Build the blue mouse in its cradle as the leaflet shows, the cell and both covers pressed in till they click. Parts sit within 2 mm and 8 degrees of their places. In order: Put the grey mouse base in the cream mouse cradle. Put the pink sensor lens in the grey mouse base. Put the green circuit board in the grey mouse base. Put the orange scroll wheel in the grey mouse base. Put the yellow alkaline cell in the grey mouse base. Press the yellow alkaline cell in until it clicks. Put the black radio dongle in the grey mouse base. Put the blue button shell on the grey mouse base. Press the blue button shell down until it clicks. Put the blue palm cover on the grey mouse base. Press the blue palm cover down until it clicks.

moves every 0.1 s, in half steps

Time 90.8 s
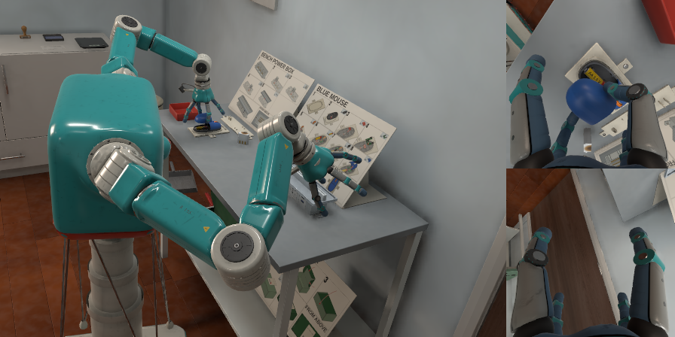C528 R563636478575564515549430553126t500427623i572500623m500572623r428500623e508635407 L468685674506600501453502588051t500532623i579500620m500468623r416500618e396605664

L487522517
L497516503
L500504502
hold
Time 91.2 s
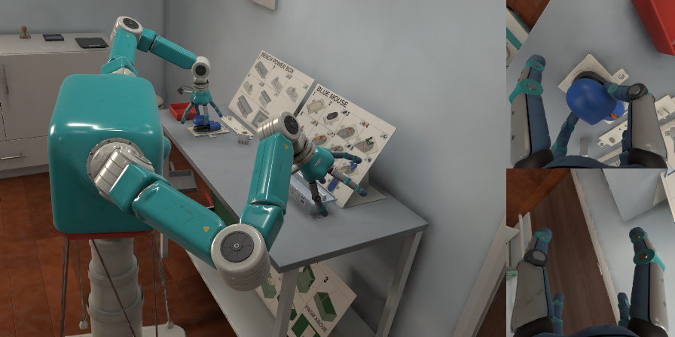C528 R563636478575564515549430553126t500427623i572500623m500572623r428500623e508635407 L466689677505600501454501589051t500532623i579500620m500467623r416500618e397607664

hold
hold
hold
L500496498
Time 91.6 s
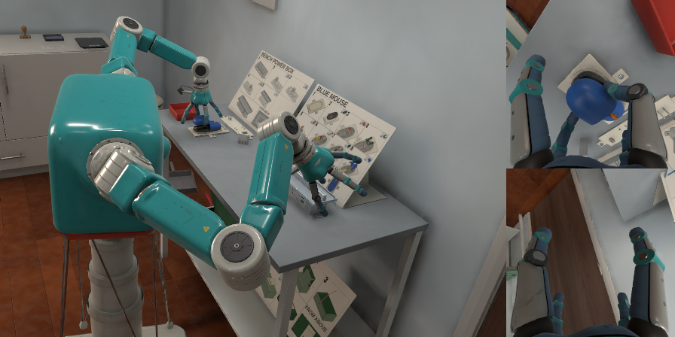C528 R563636478575564515549430553126t500427623i572500623m500572623r428500623e508635407 L466689677505600501454501589051t500532623i579500620m500467623r416500618e397607664

hold
hold
hold
L500508498
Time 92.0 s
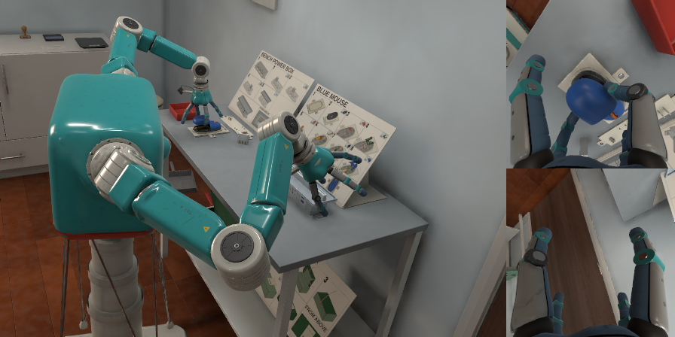C528 R563636478575564515549430553126t500427623i572500623m500572623r428500623e508635407 L466689676505600501454501589051t500532623i579500620m500467623r416500618e397607664

L502518500500500502500
L501520502
L501516502
L502512500
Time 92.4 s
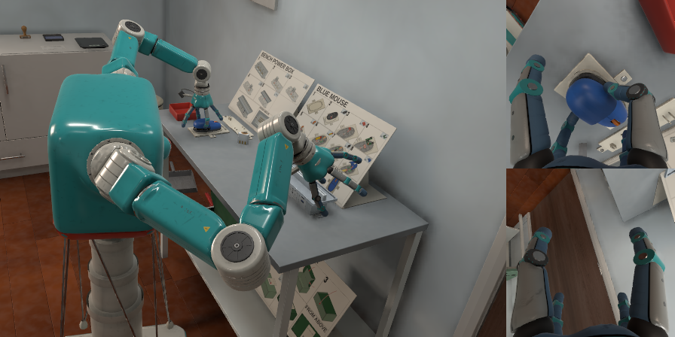C528 R563636478575564515549430553126t500427623i572500623m500572623r428500623e508635407 L467693677504600501454501589051t500532623i579500620m500467623r416500618e398610666

L502510500498500500500t500496499m500507498r501500500
L500506500t500499500m500503500
Lt500501500m500499500r499500500
L498498500t500502500m500498500
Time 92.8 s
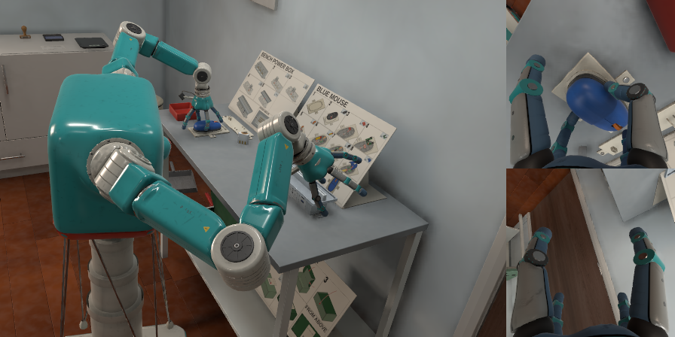C528 R563636478575564515549430553126t500427623i572500623m500572623r428500623e508635407 L467695677504600500454502589053t500534623i579500620m500467623r417500618e399611666

Lt500503500m500496500
hold
Li505500498r497500498
Li509500495r496500497
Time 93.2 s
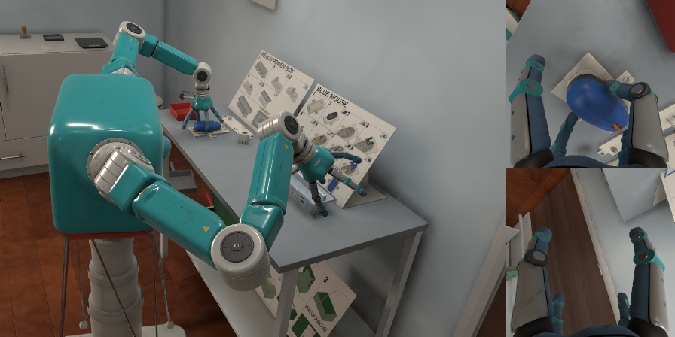C528 R563636478575564515549430553126t500427623i572500623m500572623r428500623e508635407 L467695677504600500454502589059t500536623i580500619m500464623r415500618e399611666

Lt500501500i511500493r491500493
Li511500492
Li509500493r493500494
Lr494500495
